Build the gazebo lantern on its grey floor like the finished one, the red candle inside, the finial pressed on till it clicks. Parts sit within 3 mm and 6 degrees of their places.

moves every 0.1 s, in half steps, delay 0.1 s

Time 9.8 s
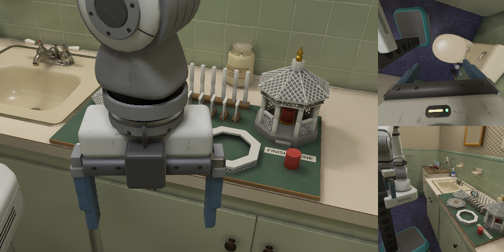C534 R493576319499600500600501504110e415478352

hold
B503500495
B509500483
B518499464
R500500503 B527499444
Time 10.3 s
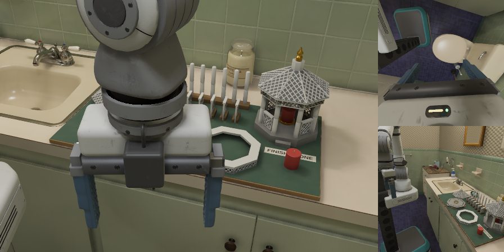C534 R492576320499600500600501501110e416478355

R500500500 B534499428
R498500499 B538499414
B539499404
B538500400
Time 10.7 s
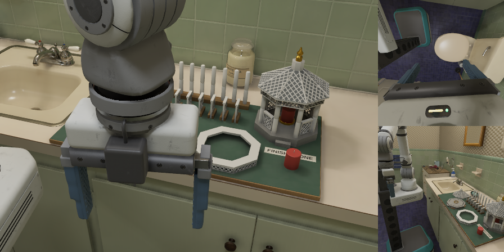C534 R489576321499600500599501488110e418478367

B533500401
R499500497 B526500409
R499500497 B517500425
R499500497 B509500446
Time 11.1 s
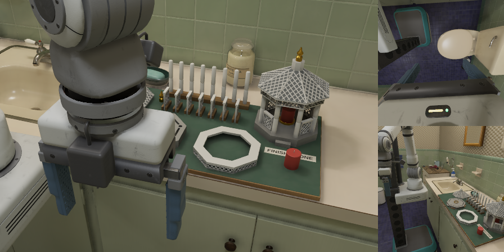C534 R482576318499600500596501472110e420478374

hold
R502500501
hold
R503500503
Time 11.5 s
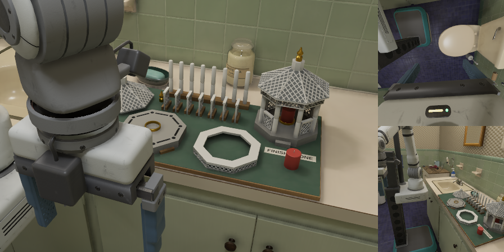C534 R480576314499600500595501468110e420478374

hold
hold
hold
hold
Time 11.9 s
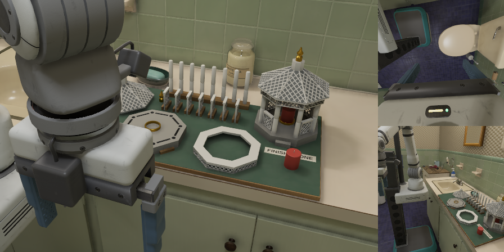C534 R480576314499600500594501467110e420478374

R517502522500500500460 B500500500
R535504548500500500460
R552508571500500500460
R560512583500500500460
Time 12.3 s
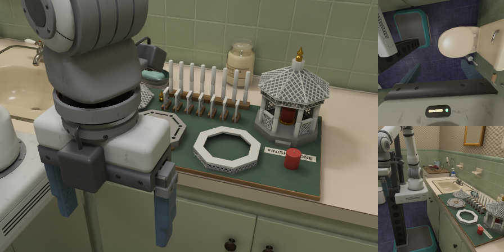C534 R486577322499600500594501467092e421478376

R565518587500500500460
R567522588500498500467
R567524588
R566526590
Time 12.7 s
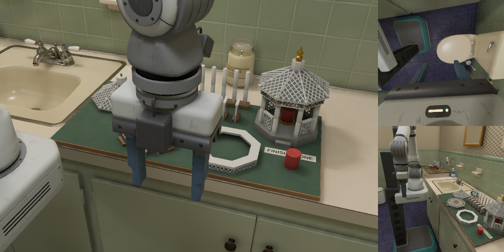C534 R500581341499600499595501468056e427479379

R567528588503500499500
R567532588
R565534587
R565534587501498498500
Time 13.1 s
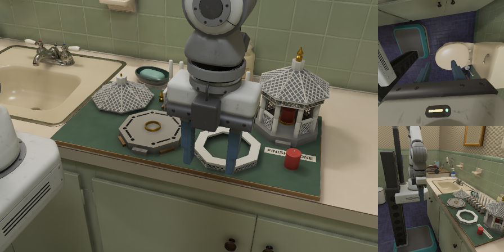C534 R511587357499600500595501468050e434481381

R566534585
R564538585
R564538585
R564538585
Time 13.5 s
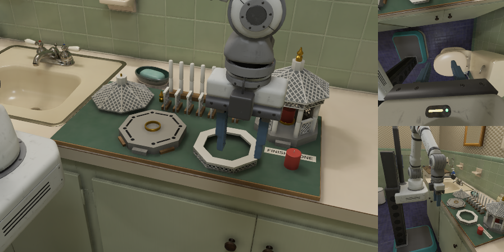C534 R526595377499600499595500468050e448487386

R564540585503498499500
R564542585
R562542584500498500500
R562542584
